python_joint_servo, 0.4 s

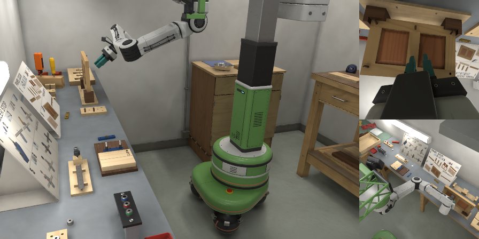R joints -7 66 83 105 -18 -101 79, 808 -328 198, 75 0 -66, -20 95 -23, 22. Torso joints 503. Base. Camera 1001 1582 622, -33 -86 -38, -94 35 4
arm.servo_j([-0.123, 1.153, 1.449, 1.838, -0.322, -1.771, 1.376])
arm.gripper.move(0.022)
torso.move(0.503)
base.move(0.000, 0.000, 0.000)

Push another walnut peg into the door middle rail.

arm.servo_j([-0.408, 1.058, 1.386, 1.886, -0.566, -1.685, 1.465])
